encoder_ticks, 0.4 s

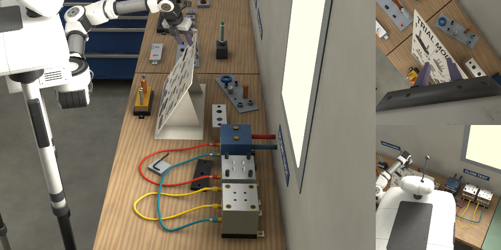R joints -81 106 71 106 89 90 -71, 723 230 293, 36 20 -91, 67 -74 10, 40. Torso joints 663. Base. Camera 157 -1522 1230, 25 77 -59, 95 -32 -1
1126,3258,2857,3255,3060,3069,1238,40,663,0,0,2048

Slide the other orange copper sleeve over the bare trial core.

1303,3252,2924,3074,3107,3011,1304,40,662,0,0,2048
